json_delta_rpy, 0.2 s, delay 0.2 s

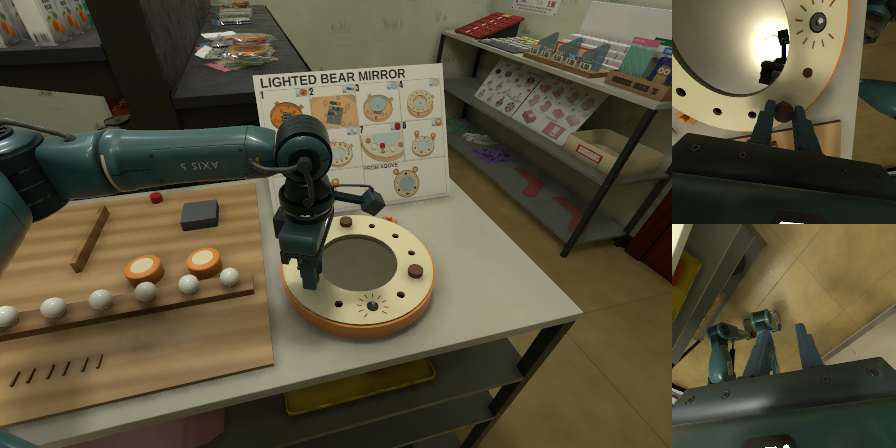R 316 -315 158, 0 0 -100, -6 -100 0, 30. L 426 161 73, 0 0 -100, -99 -10 0, 23. Base. Head 17 39. Camera 111 25 448, 74 23 -63, 30 -96 0

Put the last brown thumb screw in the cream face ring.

{"left": {"position": {"x": 0.1, "y": -0.1, "z": -4.1}, "grip": 0.14}}
